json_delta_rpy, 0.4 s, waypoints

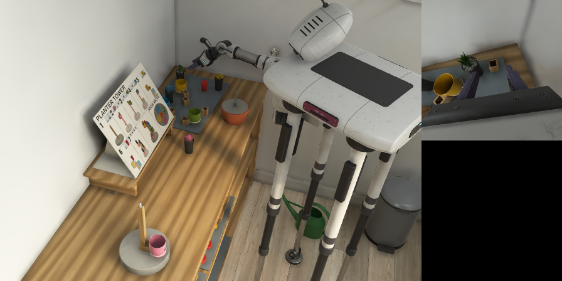R 979 -152 879, 68 35 -64, 46 -89 1, 60. Base. Camera -568 1269 2164, 53 -54 -66, -69 -72 4

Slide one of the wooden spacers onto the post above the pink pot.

{"arm": {"position": {"x": 0.2, "y": 0.2, "z": 0.1}, "grip": 0.50}}
